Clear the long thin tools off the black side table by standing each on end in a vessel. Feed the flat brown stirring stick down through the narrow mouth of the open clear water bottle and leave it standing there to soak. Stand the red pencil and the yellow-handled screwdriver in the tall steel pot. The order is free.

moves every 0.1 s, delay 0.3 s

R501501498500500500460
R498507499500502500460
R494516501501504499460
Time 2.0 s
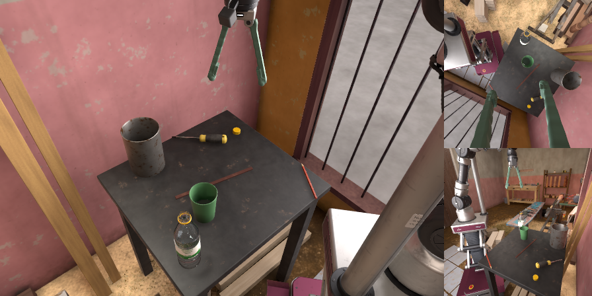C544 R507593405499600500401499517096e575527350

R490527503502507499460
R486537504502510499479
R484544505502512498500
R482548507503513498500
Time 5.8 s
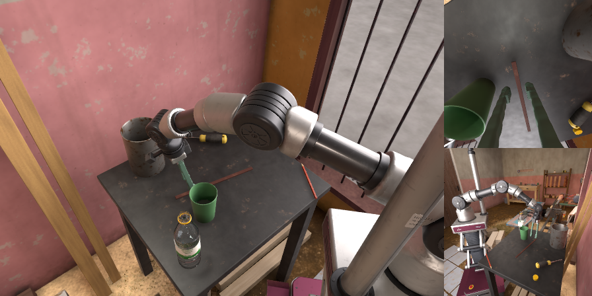C544 R472702422519598509454500589033e518594368

R502524500
R501519500
R501514499
R501508499
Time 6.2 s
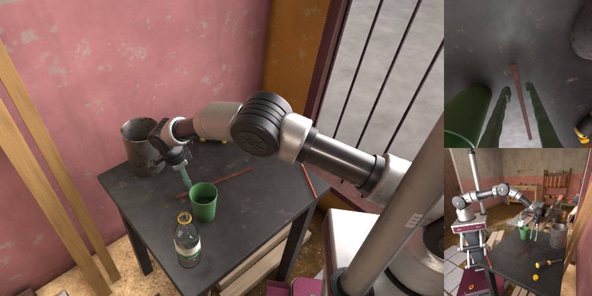C544 R473712422519598509454500589033e517600369

R501507499
hold
hold
R501507499500500500490
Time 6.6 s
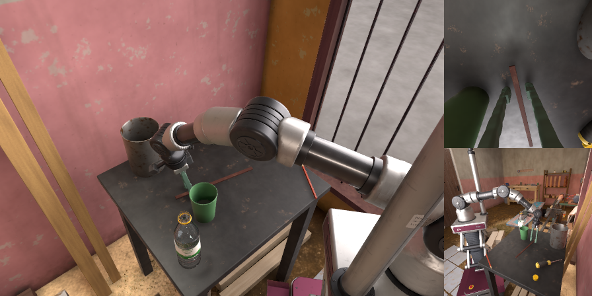C544 R473714422518598509454500589033e517602369

R501507499500500500490
R501507499500500500490
R502507498501500499490
R502507498501500499490
R501507499500500500484
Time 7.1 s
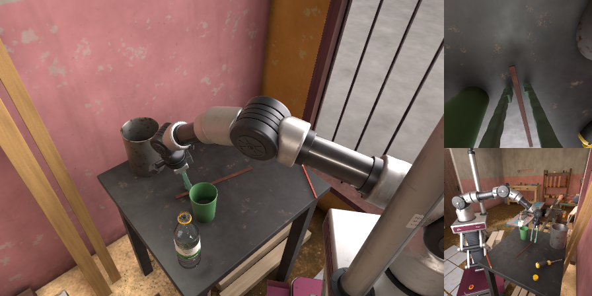C544 R473714423518598509454500589023e517602370

hold
hold
R501503500
R501497500
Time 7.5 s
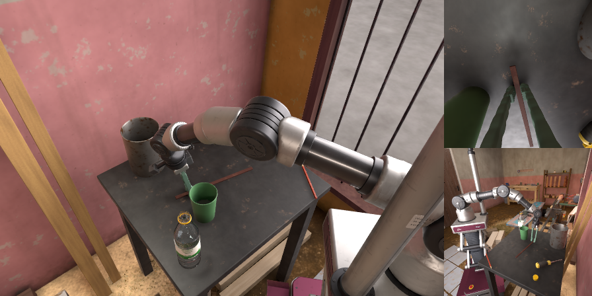C544 R473714422518598509454500589011e517602369

R501485499
R500471497
R500461495498499501500
R500456493496498502500
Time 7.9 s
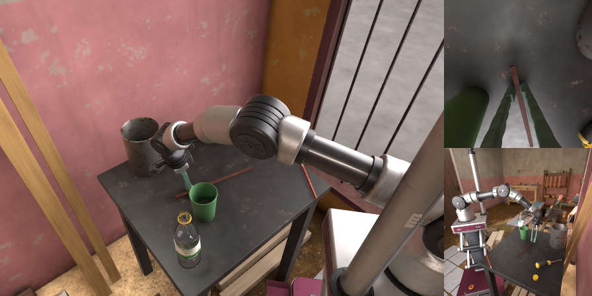C544 R473712423518598509454500589011e518599369

R502454490494497503500
R501452485492496505500
R501455481489494507500
R501458479487493508500
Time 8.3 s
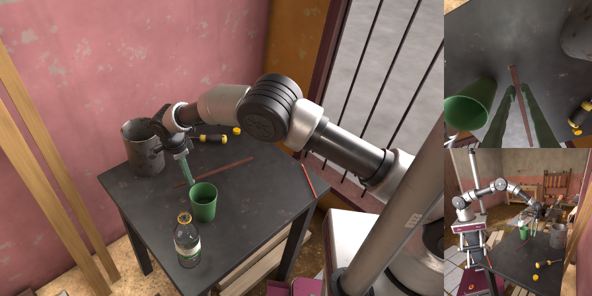C544 R473693420514599505452502588011e522584368

R501460478486493509500
R501461476486493509500
R501462476486493509500
R501462476485492510500
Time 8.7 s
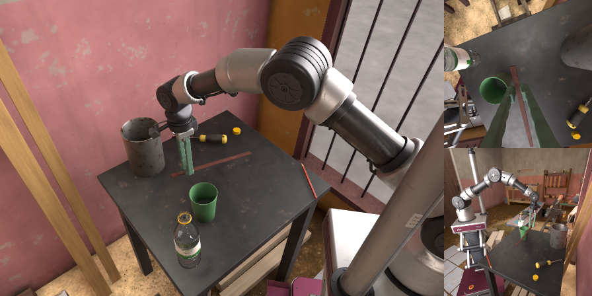C544 R473673412502599489443510581011e533567371

R501462476485492510500
R501461476485492509500
R501461476485492509500
R501462477485493510500
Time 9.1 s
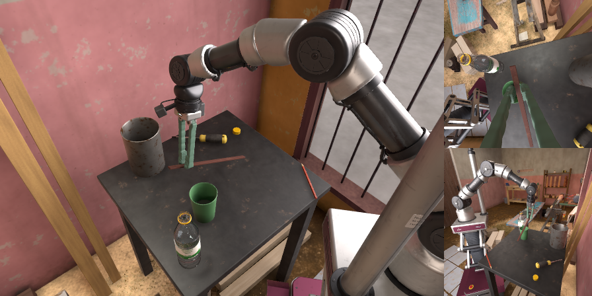C544 R474656402489594468432516571011e545557375

R502462477485493510500
R502461477486492510500
R501461476486492510500
R501462476485492509500
